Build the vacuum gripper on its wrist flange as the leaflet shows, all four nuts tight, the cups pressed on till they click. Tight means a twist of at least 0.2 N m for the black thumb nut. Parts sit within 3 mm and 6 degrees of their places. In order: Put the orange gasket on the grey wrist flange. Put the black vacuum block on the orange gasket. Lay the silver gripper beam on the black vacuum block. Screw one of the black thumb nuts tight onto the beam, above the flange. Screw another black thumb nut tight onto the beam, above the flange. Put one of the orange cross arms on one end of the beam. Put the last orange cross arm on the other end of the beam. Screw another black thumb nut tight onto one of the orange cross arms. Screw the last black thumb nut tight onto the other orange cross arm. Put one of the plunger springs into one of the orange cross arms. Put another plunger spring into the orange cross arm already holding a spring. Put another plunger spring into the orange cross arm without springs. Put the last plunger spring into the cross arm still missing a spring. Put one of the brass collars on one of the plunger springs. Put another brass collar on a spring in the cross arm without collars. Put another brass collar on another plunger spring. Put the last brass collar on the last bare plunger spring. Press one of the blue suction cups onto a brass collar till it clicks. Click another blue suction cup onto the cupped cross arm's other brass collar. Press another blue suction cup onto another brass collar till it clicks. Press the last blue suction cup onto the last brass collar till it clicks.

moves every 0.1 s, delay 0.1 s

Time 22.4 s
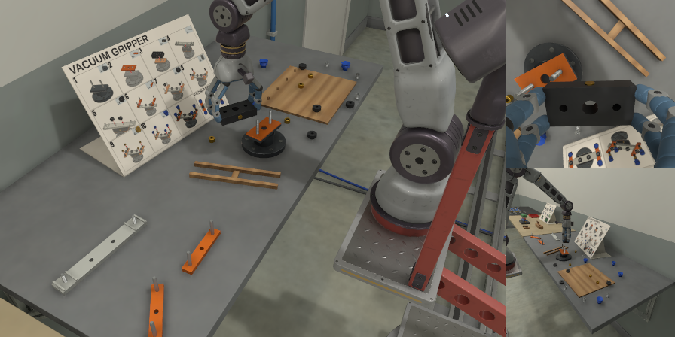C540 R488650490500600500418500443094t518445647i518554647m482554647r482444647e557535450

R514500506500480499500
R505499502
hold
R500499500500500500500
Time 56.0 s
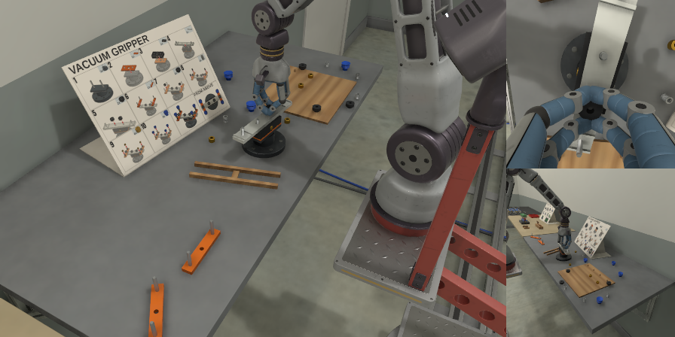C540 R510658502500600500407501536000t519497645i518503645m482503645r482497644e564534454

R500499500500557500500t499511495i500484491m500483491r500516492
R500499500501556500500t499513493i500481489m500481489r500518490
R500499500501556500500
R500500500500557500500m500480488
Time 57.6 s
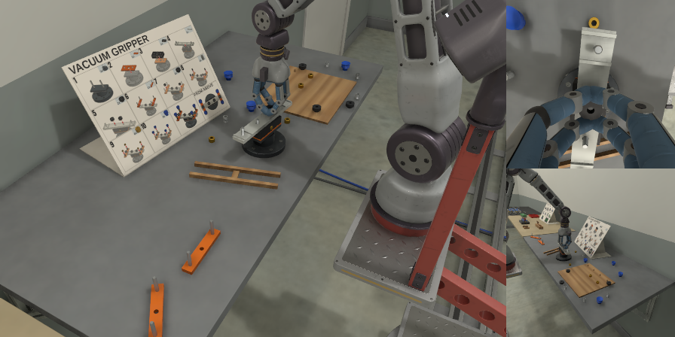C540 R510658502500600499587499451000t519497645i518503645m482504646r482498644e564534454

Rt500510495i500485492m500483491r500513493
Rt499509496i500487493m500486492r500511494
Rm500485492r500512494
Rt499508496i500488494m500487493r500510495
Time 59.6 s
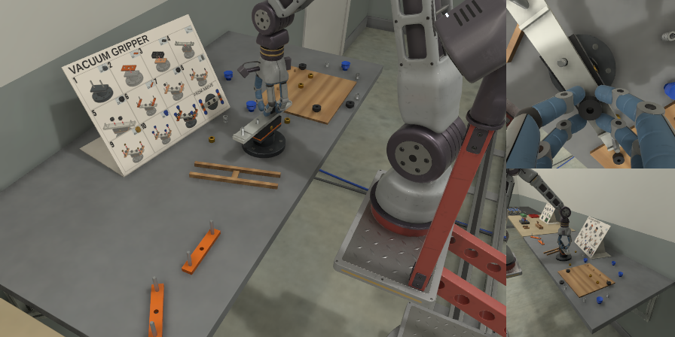C540 R510658502500600499458501591010t518487647i518513647m482513647r482487647e564534454

R500500500500442500500
R500500500500443500500
R500500500500443500500
R500500500500443500500
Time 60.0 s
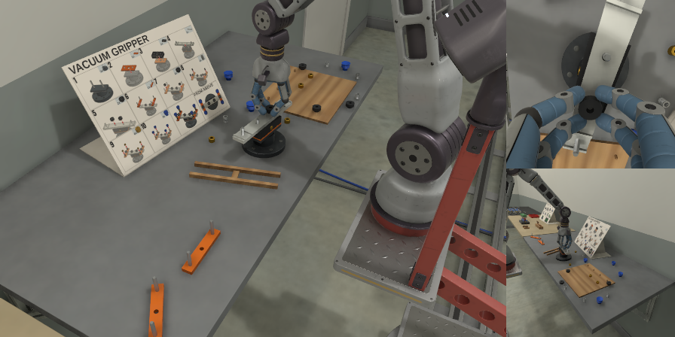C540 R510658502500600500402500520010t518487647i518513647m482513647r482487647e564534454

R500500500500443500500
R500500500500443500500
R500500500500443500500
R500500500500443500500
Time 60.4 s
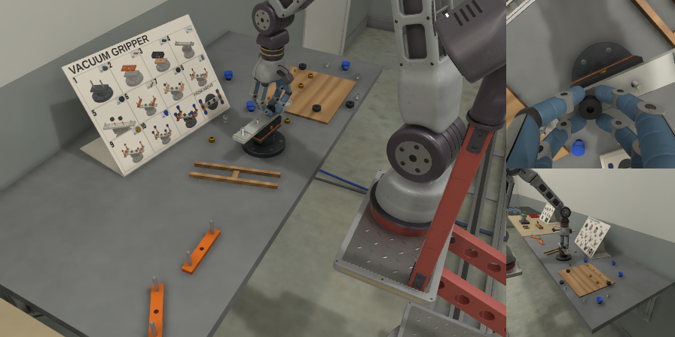C540 R510658502500600500414500449010t518487647i518513647m482513647r482487647e564534454

R500500500500443500500
R500500500500442500500
R500500500500442500500
R500500500500443500500
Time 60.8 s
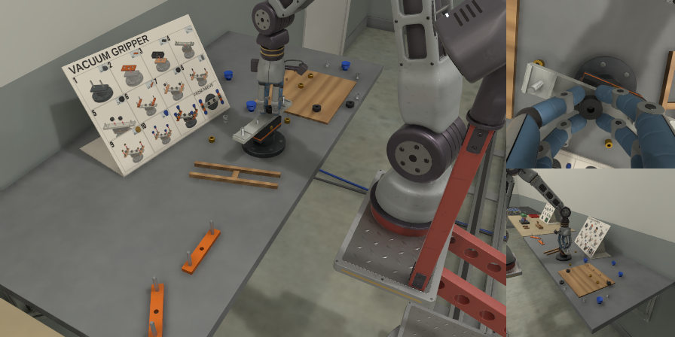C540 R510658502500600499491499400010t518487647i518513647m482513647r482487647e564534454

R500500500500443500500
R500500500500455500500
R500500500501478500500
R500500500501494500500
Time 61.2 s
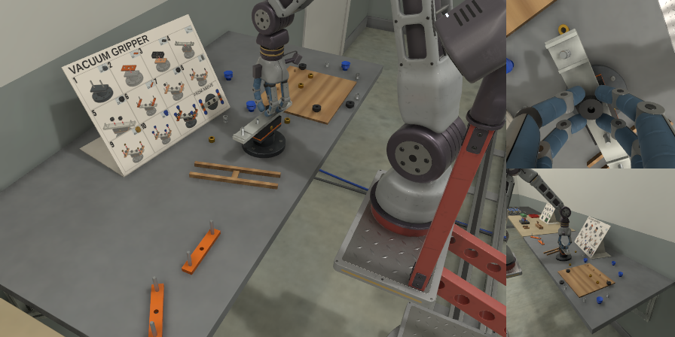C540 R510658502500600499558499418010t518487647i518513647m482513647r482487647e564534454

hold
hold
R500500500500501500500t500504500i500496500m500496500r500504500
R500500500500502500500t500505500i500495500m500494500r500505500
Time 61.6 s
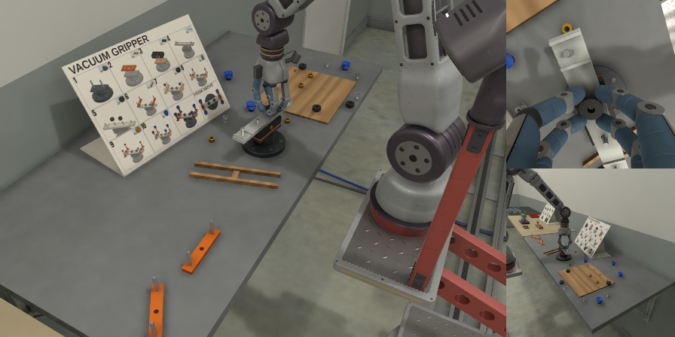C540 R510658502500600500559500419010t518487647i518513647m482513647r482487647e564534454

R500500500500504500500t500505500i500495500r500505500
R500500500500510500500t500505500i500494500m500494500r500505500
R500500500500528500500t500502499i500496499m500496499r500503499
R500500500500546500500t500506497i500491495m500490495r500508496
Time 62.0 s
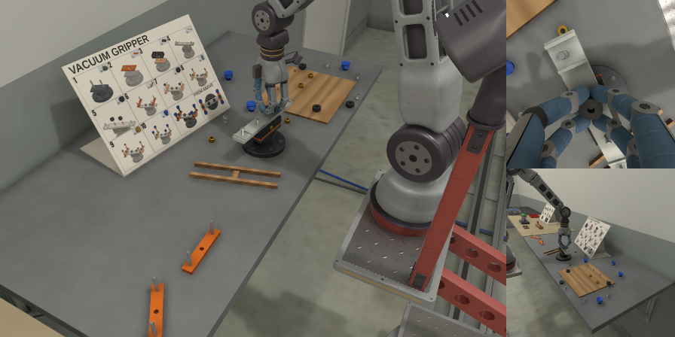C540 R510658502500600500549500413000t518492647i518508647m482508648r482493647e564534454

R500500500500554500500t500512494i500484492m500482491r500516492
R500500500500556500500t500515493i500481490m500479489r500519490
R500500500500557500500t500515493i500480490m500478489r500520490
R500499501500557500500t500513493i500481489m500479488r500520489
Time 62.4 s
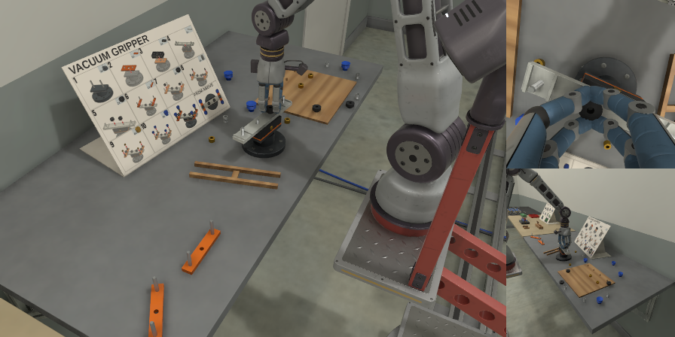C540 R510658502500600500473500404000t519496645i518503645m482504646r482497645e564534454

R500499500500557500500
R499499500500557501500
R500499500500556500500t499513493r500519489
R500499501500556500500
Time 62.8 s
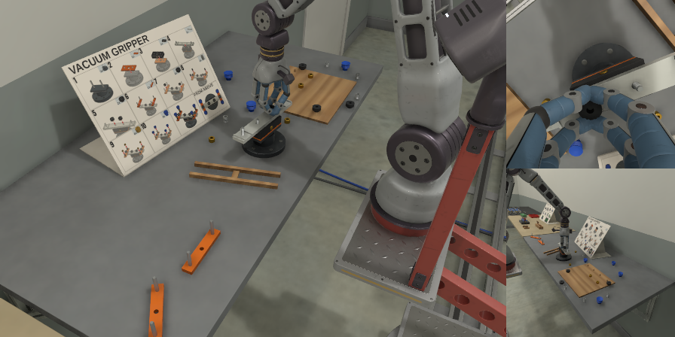C540 R510658502500600500410500455000t519496645i518503645m482504646r482497645e564534454

R500500500500557500500
R500500500500557500500
R500499500500557500500
R500499500500557500500
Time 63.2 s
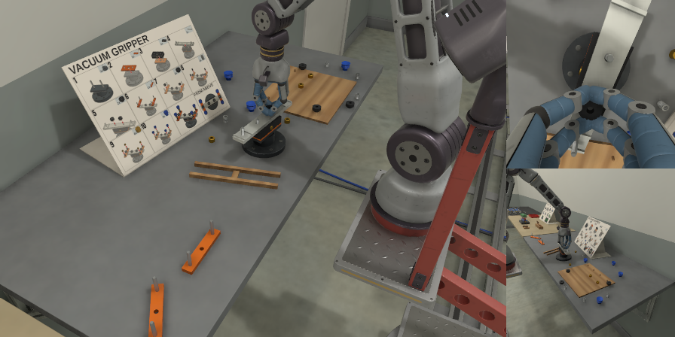C540 R510658502500600499407500536000t519496645i518503645m482504646r482497645e564534454

R500500500500556500500
R500500500500556500500
R500499500501557500500
R500499500501557500500
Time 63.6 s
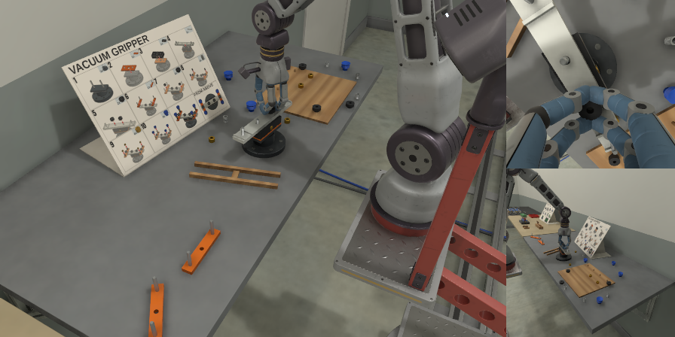C540 R510658502500600499463501593000t519496646i518503645m482504646r482497645e564534454

R499499500500557500500
R499500500500557500500
R499500500500556500500
R499499500500556500500
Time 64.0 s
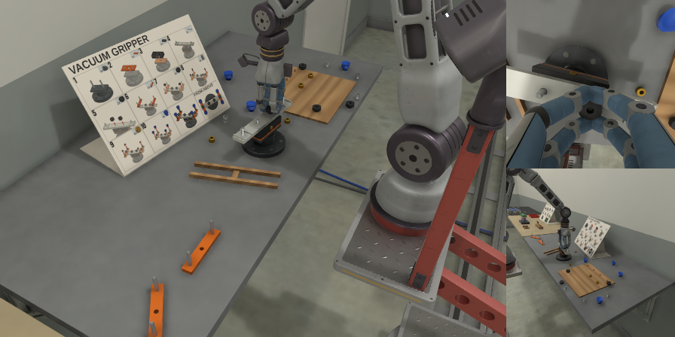C540 R510658502500600500543500590000t519496645i518503645m482504646r482497645e564534454

R499499500500557500500
R499500500501557500500
R500500500501557500500
R500499501500557500500
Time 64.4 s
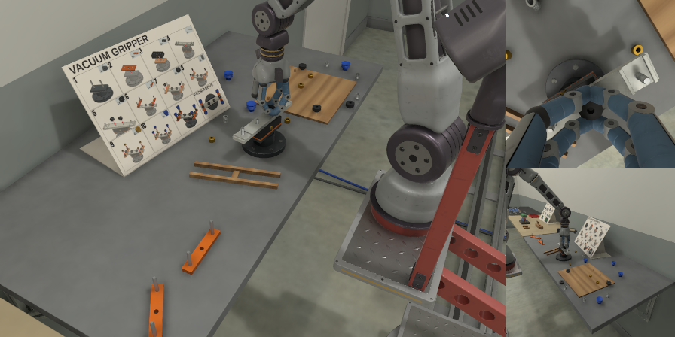C540 R510658502500600500596500529000t519496645i518503645m482505646r482498645e564534454

R500499501500556500500
R499500500500552500500
R499499500500534500500
hold
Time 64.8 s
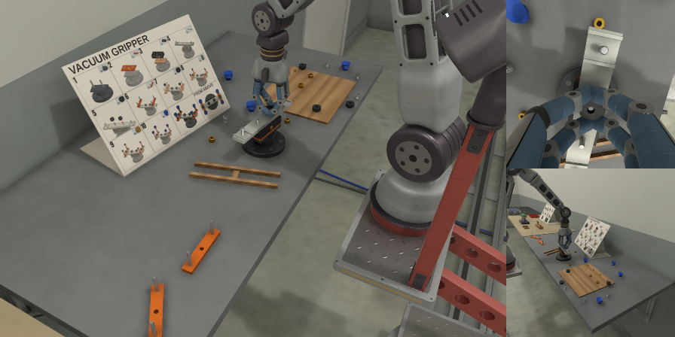C540 R510658502500600499589500455000t519496645i518503645m482505646r482498644e564534454

hold
R500500500501500500500
hold
R500499500500500500500
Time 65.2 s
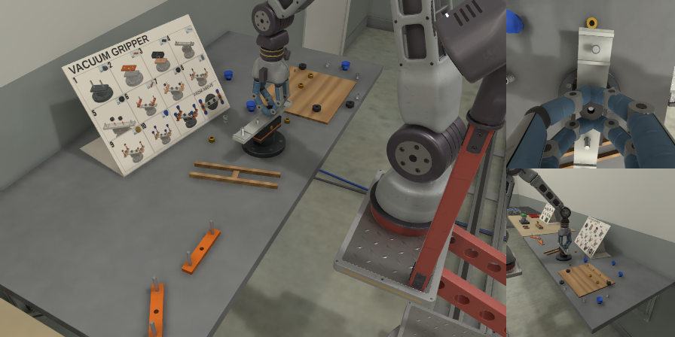C540 R510658502500600500587500450000t519496645i518503645m482505646r482498644e564534454

Rt499509495i500487493m500485492r500512494
Rt499508496i500487494
R500499500500499500500t499504498i500492496m500490495r500506497
R500500500500495500500t499497500i500502500m500500499r500497500
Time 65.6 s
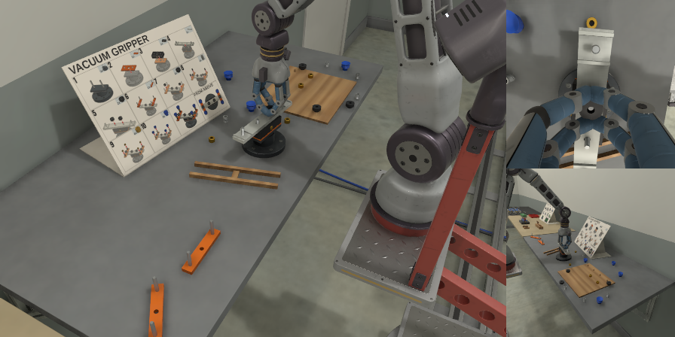C540 R510658502500600500587500450000t519496645i518504645m482505646r482498645e564534454

R500500500500476500500t499491501i500509501m500508501r500490502
R500499501500455500500t499490502i500510502m500509501r500489502
R500499501500445500500t500490502i500510502m500510502r500489502
R500500500500443500500t500496501i500507501m500508501r500494501
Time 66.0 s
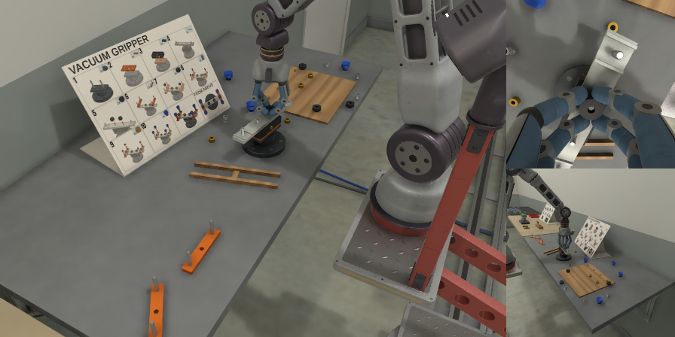C540 R510658502500600500600500492007t518488646i518511646m482510646r482489646e564534454

R500501500500443500500t500499500i500502500m500505501r500499500
R500500500500443500500t500502500i500499500m500501500
R500500500500443500500m500498500
R500500500500442500500
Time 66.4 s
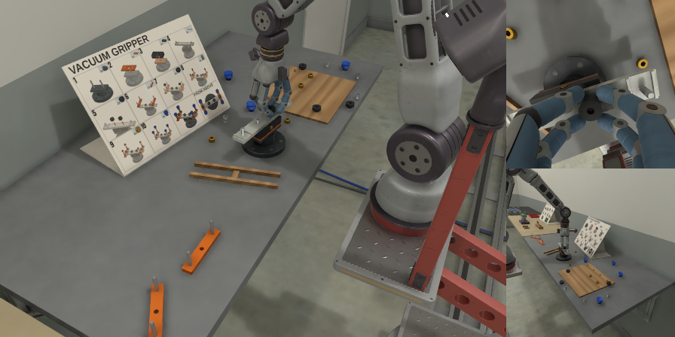C540 R510658502500600500573500568012t518486647i518514647m482515647r482486647e564534454

R500500500500442500500
R500500500500443500500
R500500500500443500500
R500500500500443500500
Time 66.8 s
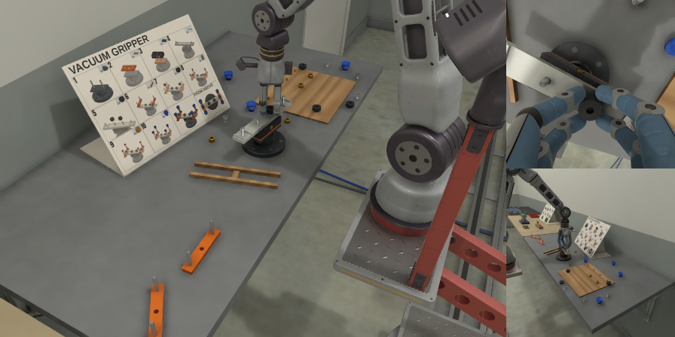C540 R510658502500600500498500600010t518487647i518513647m482513647r482486647e564534454

R500500500500443500500
R500500500500443499500
R500500500500443499500
R500500500500443500500
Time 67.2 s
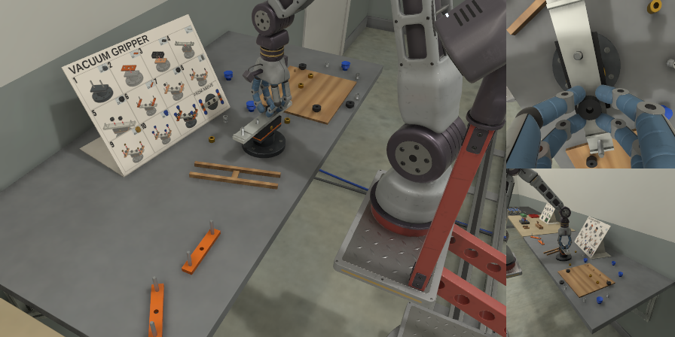C540 R510658502500600500424500565010t518487647i518513647m482513647r482486647e564534454

R500500500499443500500
R500500500500443500500
R500500500500443500500
R500500500500443500500
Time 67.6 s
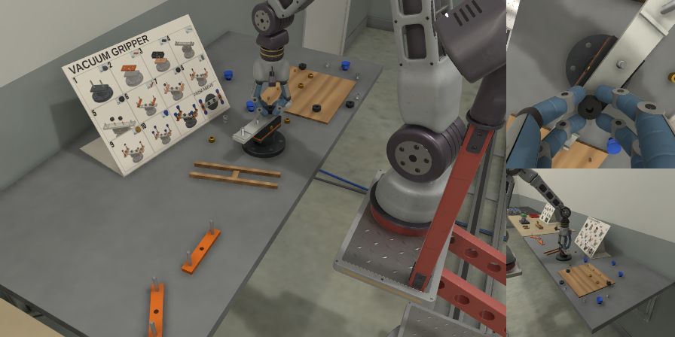C540 R510658502500600500401500488010t518487647i518513647m482513647r482486647e564534454

R500500500500443500500
R500500500500442500500
R500500500500442500500
R500500500500443500500
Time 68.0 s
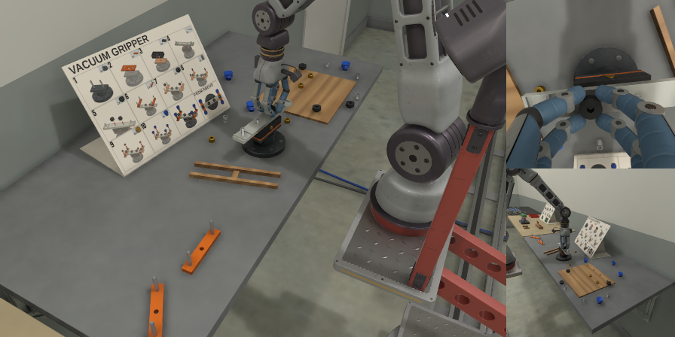C540 R510658502500600500443500418010t518487647i518513647m482513647r482486647e564534454

R500500500500443500500
R500500500500443500500
R500500500500443500500
R500500500501447500500
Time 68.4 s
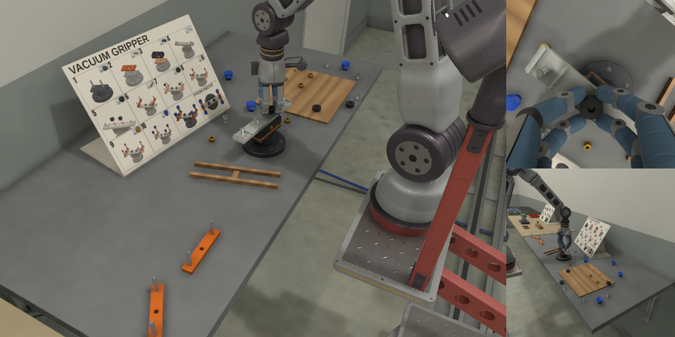C540 R510658502500600499512499401010t518487647i518513647m482513647r482486647e564534454

R500500500501466500500
R500500500500487500500
R500500500
hold
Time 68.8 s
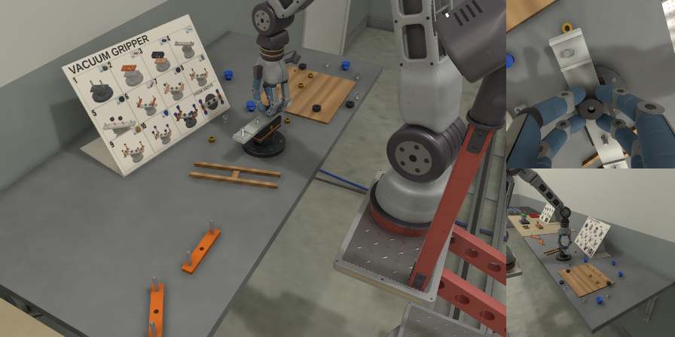C540 R510658502500600500559500420010t518487647i518513647m482513647r482486647e564534454

Rt500503500i500497500m500498500r500502500
Rt500506500i500494500m500495500r500505500
R500500500500501500500m500495500
R500500500500504500500t500506500i500494500m500494500r500505500
R500500500500510500500i500494499m500494500r500505500
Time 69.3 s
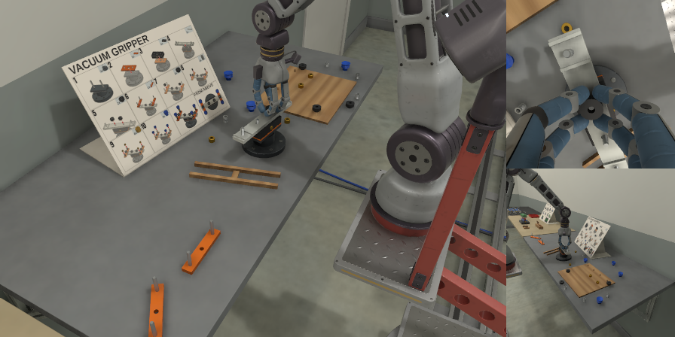C540 R510658502500600500558500419002t518492647i518510648m482510647r482490647e564534454

R500500500500528500500t500502499i500497499m500497499r500503500
R500500500500546500500t500508496i500488495m500489495r500510496
R500500500500555500500t500514493i500480490m500481490r500517491
R500500500500556500500t500518491i500475487m500476487r500522488
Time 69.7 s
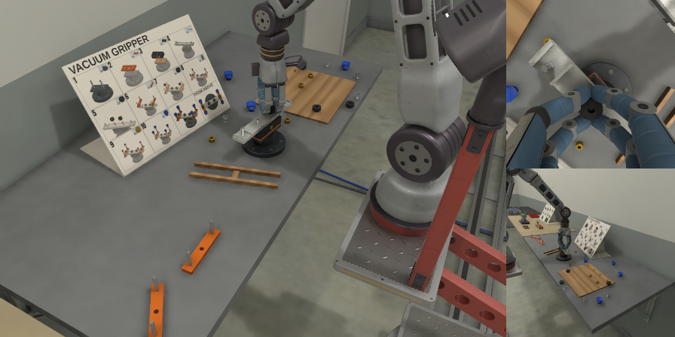C540 R510658502500600500514500401000t519494647i518507647m482507647r482494647e564534454

R499500500500557500500t500518491i500475486m500476487r500522487
R499500500500557500500r500522488
R500500500500557500500
R500500500500557500500
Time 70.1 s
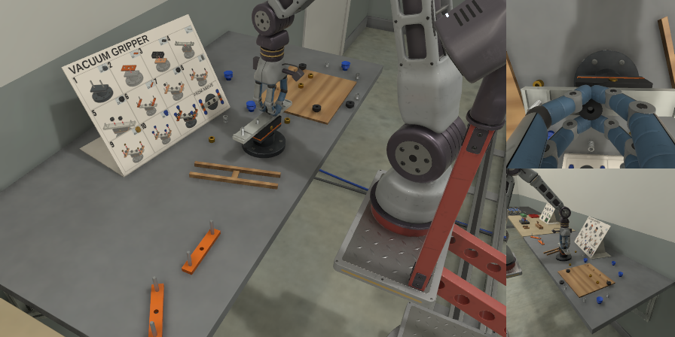C540 R510658502500600500437500423000t519496647i518506647m482505646r482495646e564534454

R500500500500557500500
R500500500500556500500
R500500500500556500500
R500500500500557500500
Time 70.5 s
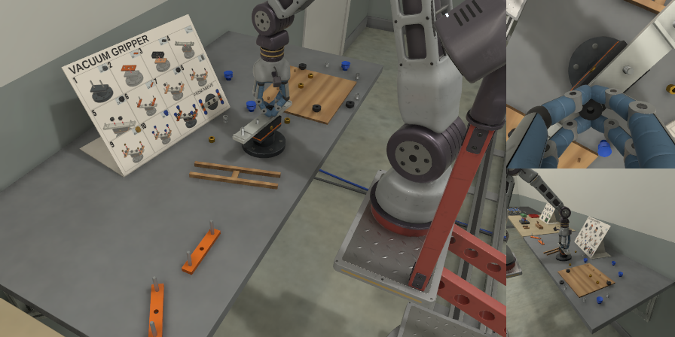C540 R510658502500600500400500494000t519496647i518506647m482505646r482495646e564534454

R500500500500557500500
R500500500500557500500
R500500500500557500500
R500500500500557500500
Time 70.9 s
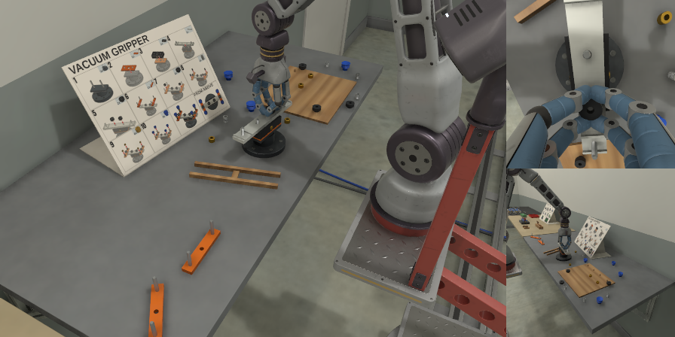C540 R510658502500600499429501570000t519496647i518506647m482505646r482495646e564534454

R499500500501557500500
R499500500501557500500
R500499500500557500500
R500499500500557500500t499516491
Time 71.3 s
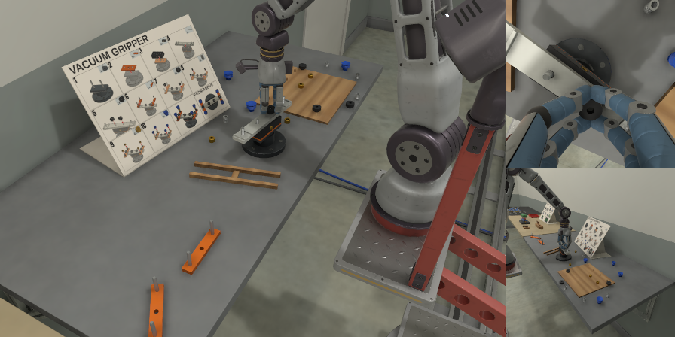C540 R510658502500600500504500600000t519496646i518506647m482505646r482495646e564534454

R499500500500556500500
R499500500500556500500
R500500500500557500500
R500499500501557500500
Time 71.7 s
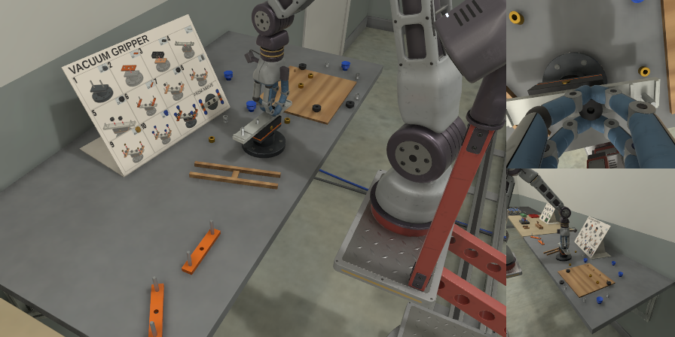C540 R510658502500600499576500565000t519496646i518506647m482505646r482495646e564534454

R500499500501557500500
R499500500500557500500
R499500501500557500500
R500500501500553500500
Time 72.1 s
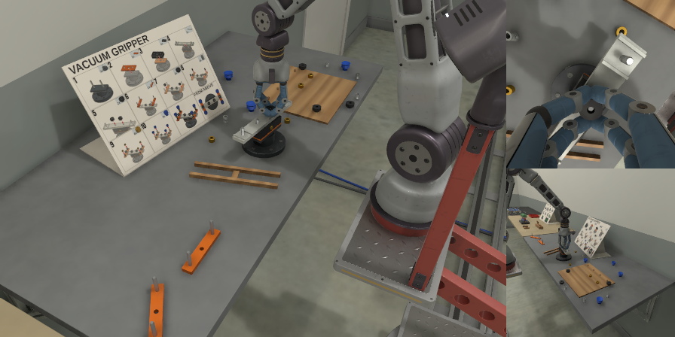C540 R510658502500600500599500488000t519496646i518506647m482505646r482495646e564534454

R500499500500534500500
hold
Rt500514493i500479489m500481490r500518491
Rt500512494i500482491m500484492r500515492
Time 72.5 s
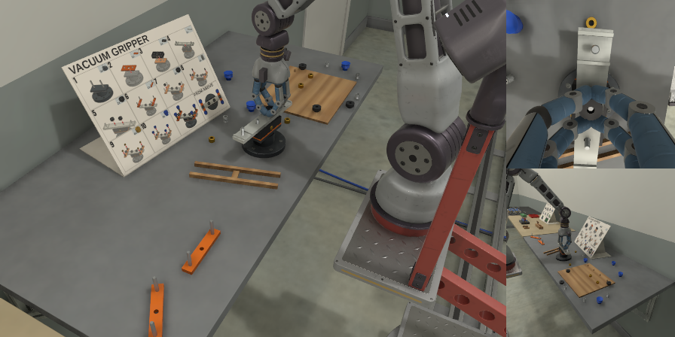C540 R510658502500600499587500450000t519496646i518506647m482505646r482495646e564534454

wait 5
Rt499510495i500484492m500486493r500513493
R499499500500495500500t499503498i500493496m500494497r500505497
R499499500500475500500t499494500i500503499m500504500r500496500
R500499500500453500500t499492500i500506499m500507500r500493500
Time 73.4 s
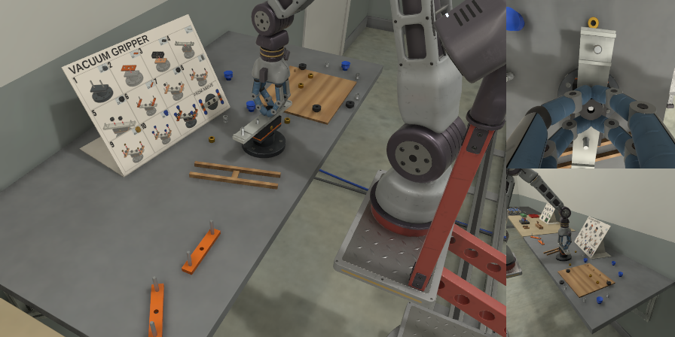C540 R510658502500600500588499452000t519496647i518507647m482506646r482494646e564534454

R500499500500442500500t500492500m500507500
R500500500500441500500t500494501i500504500m500507501
R500500500500441500500t500498500
R500500500500440500500i500501500m500501500
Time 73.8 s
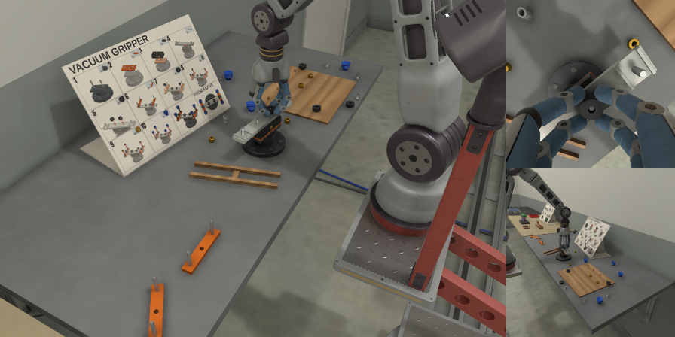C540 R510658502500600500593500536010t519486647i518513646m482513647r482487646e564534454

R500500500500440500500r500500501
R500501500499440500500
R500500500499440500500
R500500500500440500500
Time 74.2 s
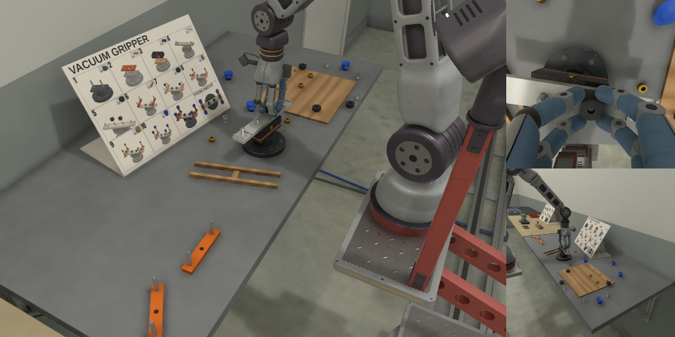C540 R510658502500600500532500595011t518487646i518513646m482513647r482487647e564534454

R500500500500440500500
R500500500500440500500
R500500500500441500500
R501500500500441500500
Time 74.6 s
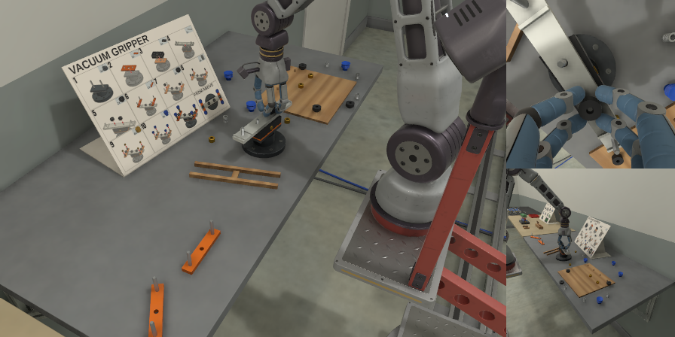C540 R510658502500600500448500585011t518487646i518513646m482513647r482487647e564534454

R500500500500440500500
R500500500500440500500
R500500500500440500500
R500500500500440500500
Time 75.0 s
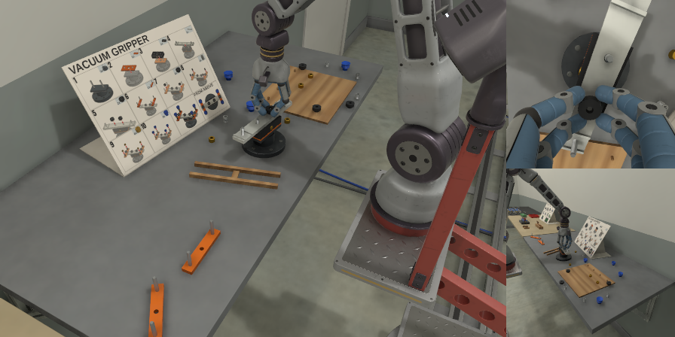C540 R510658502500600500401500515011t518487646i518513646m482513647r482487647e564534454

R500500500500440500500
R500500500500441499500
R500500500500441499500
R500500500500444500500
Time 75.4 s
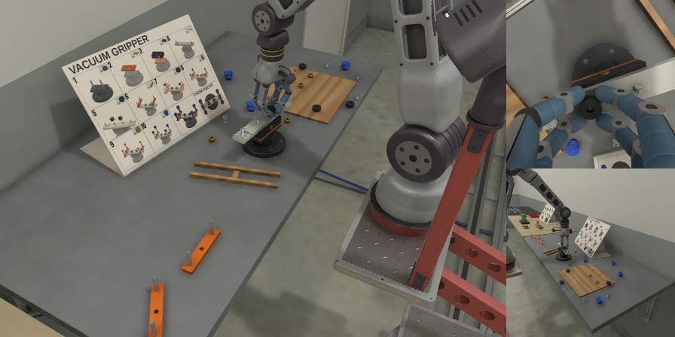C540 R510658502500600500425500434011t518487646i518513646m482513647r482487647e564534454

R500500500500464500500
hold
R500500500500498500500
hold
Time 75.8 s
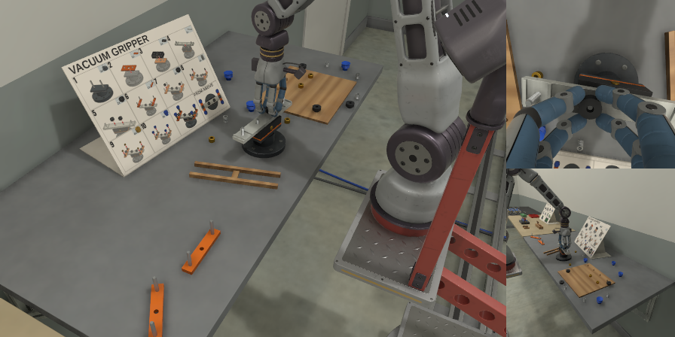C540 R510658502500600500459500409011t518487646i518513646m482513647r482487647e564534454

hold
Rt500501500i500499500m500498500r500503499
R500500500500502500500t500505500i500496500m500495500r500506499
R500500500500504500500r500506500
R500500500500510500500t500505500i500496500m500495500r500505500
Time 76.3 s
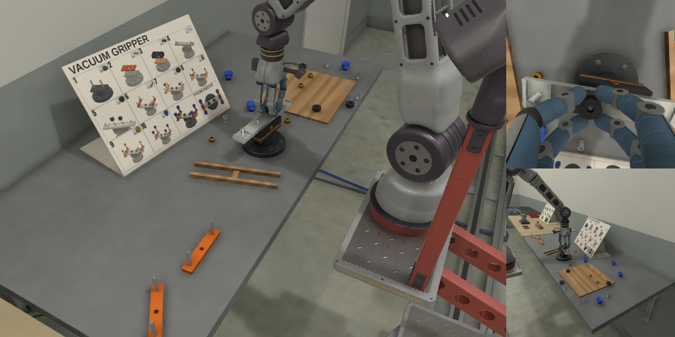C540 R510658502500600500458500409006t518489646i518512646m482511647r482491646e564534454

R500500500500529500500t500505500i500496500m500495500r500505500
R499500500500548500500t500505500i500495500m500495500r500499500
R499500500500557500500t500500499i500495500m500499500
R500500500500558500500t500505498i500495498m500494497r500506497
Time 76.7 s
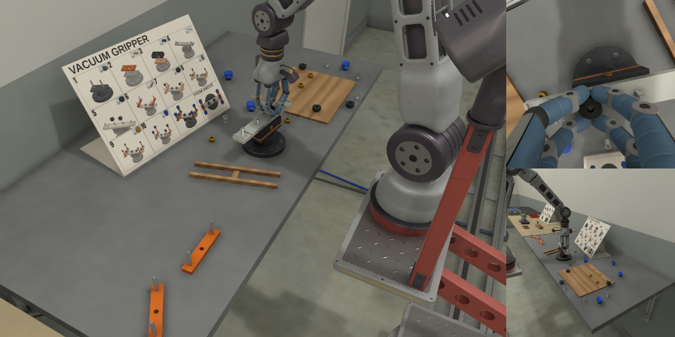C540 R510658502500600500426500432000t518492648i518508647m482508647r482493647e564534454

R500501500500559500500t500512494i500486493m500485492r500517492
R500501500500559500500t500518492i500480489m500477488r500524488
R500500500500559500500t500517491i500479488m500476487r500524487
R500500500500559500500r500522488
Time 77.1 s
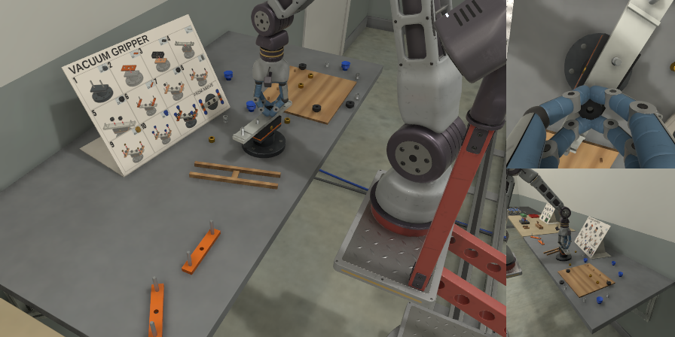C540 R510658502500600500402500522000t519495646i518504645m482503645r482497645e564534454

R500499500500559500500
R500499500500559501500i500481489
R499499500500559501500
R499500500500559500500
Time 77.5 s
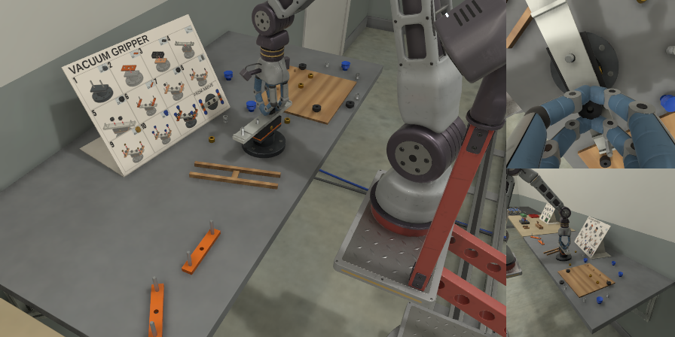C540 R510658502500600500444500583000t519496646i518504645m482503646r482497646e564534454

R499500500500559500500
R499500500500559500500
R499499500500560500500t499514493
R499500500501560500500
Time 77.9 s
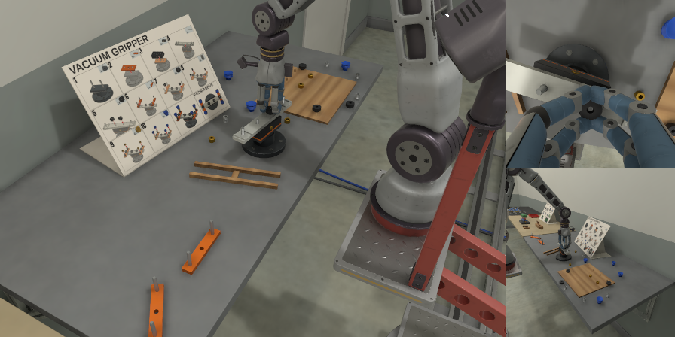C540 R510658502500600499537501593000t519496645i518504645m482504646r482497646e564534454

R499500500501559500500
R499499500500559500500
R499500500500559500500
R499500500500559500500
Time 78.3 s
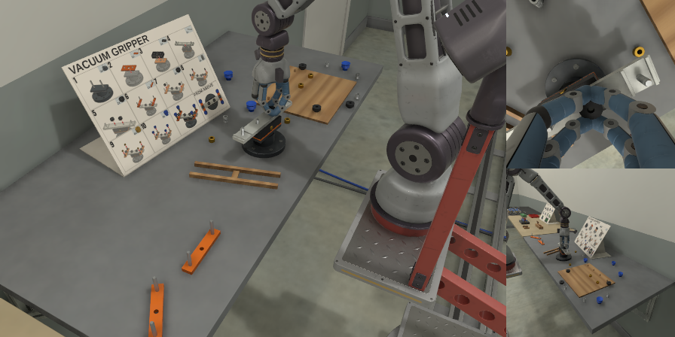C540 R510658502500600499595500532000t519496646i518504645m482505646r482498645e564534454

R499500500501559500500
R500500500501555500500
R500499500500535500500
R500500500500514500500
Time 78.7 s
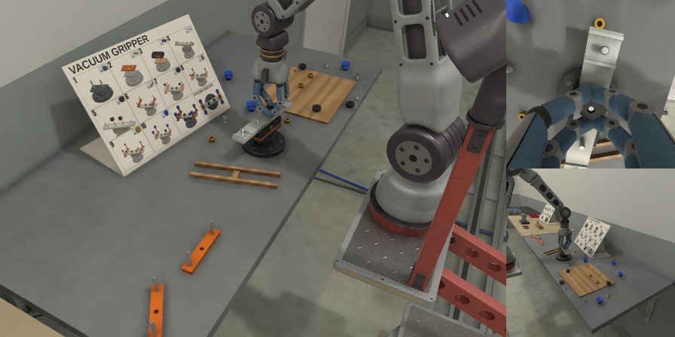C540 R510658502500600500589500455000t519496646i518504645m482506647r482499645e564534454

Rt499513493i500482490m500478488r500518490
Rt499515492i500480489m500476487r500520489
Rt499515492i500481489r500519489
R500500500500499500500t499510495i500486493m500483491r500512493
R500500500500495500500t499500498i500498498m500496497r500498499
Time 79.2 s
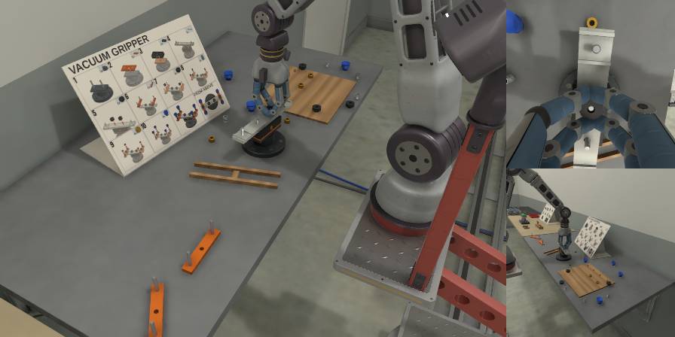C540 R510658502500600500587500450000t519495646i518505645m482506647r482499645e564534454

R500500500500476500500t499493500i500507501m500505499r500489501
R500500500500455500500t500493500i500508501m500507500r500488502
R500499500500445500500i500508501m500509501r500489502
R500499500500443500500i500506501m500508501r500493501
